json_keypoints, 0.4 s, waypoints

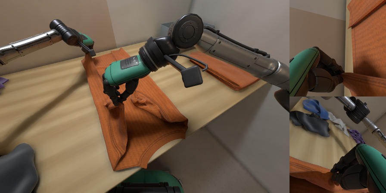R 379 77 120, -5 28 -96, -20 94 28, 0, tips 14 42 124, 22 52 126, 3 49 126, -13 46 122, -27 49 110. L 776 344 59, 32 50 -81, -91 39 -12, 0, tips 14 -46 123, 23 -54 127, 4 -46 123, -13 -47 122, -27 -49 109. Base. Head 0 34. Camera 213 0 347, 62 0 -78, 0 -100 0
{"right": {"points": [384.4, 43.4, 235.0, 380.7, 67.4, 117.1, 376.8, 86.2, 122.7], "thumb": [14.1, 42.3, 124.3], "index": [21.5, 51.5, 126.0], "middle": [3.0, 49.3, 126.1], "ring": [-12.6, 46.5, 121.8], "little": [-27.2, 48.7, 109.5]}, "left": {"points": [737.8, 284.1, 155.8, 766.9, 347.6, 57.7, 785.1, 339.8, 60.1], "thumb": [13.7, -45.5, 123.3], "index": [22.9, -54.3, 126.6], "middle": [4.4, -46.0, 122.6], "ring": [-12.6, -47.4, 121.8], "little": [-27.4, -49.3, 109.3]}, "base": [0.0, 0.0, 0.000], "head": [0.000, 0.602]}

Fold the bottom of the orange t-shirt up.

{"right": {"points": [401.9, 6.2, 210.6, 397.2, 36.3, 94.1, 394.0, 54.9, 100.8], "thumb": [21.7, 85.0, 97.1], "index": [18.4, 25.3, 112.2], "middle": [5.5, 34.6, 117.7], "ring": [-12.6, 46.4, 121.8], "little": [-27.1, 48.7, 109.5]}, "left": {"points": [748.8, 269.2, 145.1, 775.6, 333.5, 46.9, 794.1, 326.3, 49.2], "thumb": [21.4, -85.3, 97.4], "index": [18.5, -27.4, 113.1], "middle": [4.9, -39.0, 118.4], "ring": [-12.6, -47.3, 121.8], "little": [-27.4, -49.2, 109.3]}, "base": [-0.1, 0.3, -0.001], "head": [0.003, 0.601]}
